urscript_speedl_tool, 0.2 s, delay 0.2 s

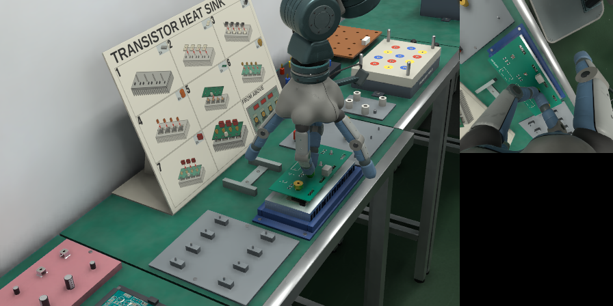R 98 575 912, 0 100 0, -35 0 -94, 0, tips 0 -8 157, 100 0 155, 0 8 157, -104 0 153. Camera 659, -3 51 86, 100 6 0

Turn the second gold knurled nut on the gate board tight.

speedl(in_tool([0.000, -0.002, 0.000, 0.01, 0.00, 2.09]), a=5)
rq_move(255)
set_thumb([0.000, 0.000, 0.000])
set_index([0.000, 0.000, 0.000])
set_middle([0.000, 0.000, 0.000])
set_ring([-0.001, 0.000, -0.002])
